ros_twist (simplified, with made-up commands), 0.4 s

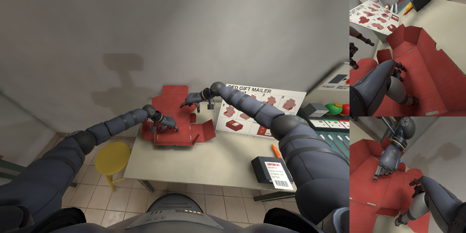R 639 -94 904, 15 8 -99, 22 97 11, 72, tips 15 -12 123, 16 106 124, 6 43 75, -10 40 66, -21 39 59. L 538 32 796, 1 0 -100, -13 99 0, 57, tips 16 2 124, 14 -97 125, 6 -44 74, -10 -40 66, -21 -39 59. Base. Head 0 50. Camera 121 0 1443, 65 0 -76, 0 -100 0

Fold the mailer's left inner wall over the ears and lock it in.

right_twist: {linear: {x: 0.000, y: 0.000, z: 0.000}, angular: {x: 0.00, y: 0.00, z: 0.00}}
right_gripper: {position: 0.072}
right_thumb: {thumb_x: 0.000, thumb_y: 0.000, thumb_z: 0.000}
right_index: {index_x: 0.000, index_y: 0.000, index_z: 0.000}
right_middle: {middle_x: 0.000, middle_y: 0.000, middle_z: 0.000}
right_ring: {ring_x: 0.000, ring_y: 0.000, ring_z: 0.000}
right_little: {little_x: 0.000, little_y: 0.000, little_z: 0.000}
left_twist: {linear: {x: 0.000, y: 0.000, z: 0.000}, angular: {x: 0.00, y: 0.00, z: 0.00}}
left_gripper: {position: 0.014}
left_thumb: {thumb_x: 0.004, thumb_y: -0.044, thumb_z: -0.004}
left_index: {index_x: 0.003, index_y: 0.047, index_z: -0.005}
left_middle: {middle_x: 0.000, middle_y: 0.000, middle_z: -0.011}
left_ring: {ring_x: 0.000, ring_y: 0.000, ring_z: -0.010}
left_little: {little_x: 0.002, little_y: -0.003, little_z: -0.012}
cmd_vel: {linear: {x: 0.000, y: 0.000}, angular: {z: 0.000}}
head: {pan: 0.00, tilt: 0.00}
